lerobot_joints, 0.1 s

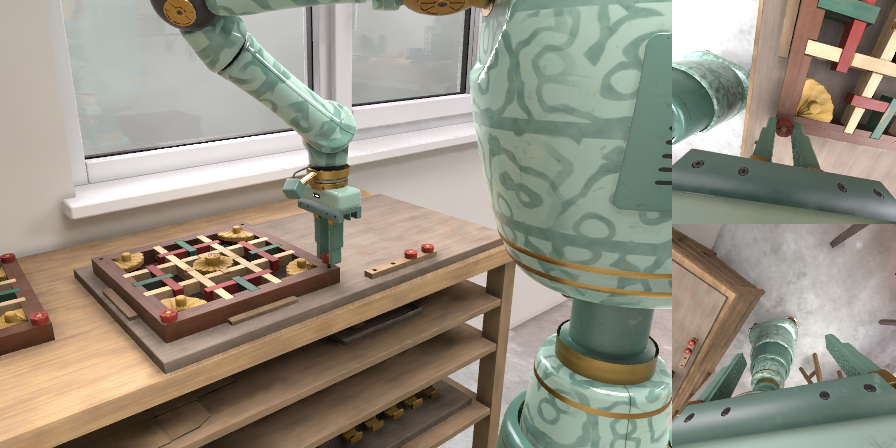R joints 98 47 -93 130 -122 108 -131, 346 -167 304, 0 0 -100, 0 -100 0, 110. L joints 68 88 -120 130 62 -60 25, 203 384 70, 0 0 -100, 76 65 0, 22. Torso joints 405. Base. Camera -698 349 438, 94 2 -33, 2 -100 -1
{"right_j1.pos": 97.9, "right_j2.pos": 46.6, "right_j3.pos": -92.6, "right_j4.pos": 129.6, "right_j5.pos": -122.3, "right_j6.pos": 107.6, "right_j7.pos": -131.4, "right_grip.pos": 100, "left_j1.pos": 68.4, "left_j2.pos": 87.6, "left_j3.pos": -120.3, "left_j4.pos": 129.6, "left_j5.pos": 61.6, "left_j6.pos": -59.8, "left_j7.pos": 24.9, "left_grip.pos": 20, "t1.pos": 404.8, "forward.pos": 0.0, "left.pos": 0.0, "turn_left.pos": 0.0}

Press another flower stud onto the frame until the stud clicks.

{"right_j1.pos": 97.9, "right_j2.pos": 46.6, "right_j3.pos": -92.6, "right_j4.pos": 129.6, "right_j5.pos": -122.3, "right_j6.pos": 107.6, "right_j7.pos": -131.4, "right_grip.pos": 100, "left_j1.pos": 67.9, "left_j2.pos": 86.9, "left_j3.pos": -120.5, "left_j4.pos": 128.7, "left_j5.pos": 60.8, "left_j6.pos": -58.9, "left_j7.pos": 25.4, "left_grip.pos": 0, "t1.pos": 404.8, "forward.pos": 0.1, "left.pos": 0.0, "turn_left.pos": 0.0}
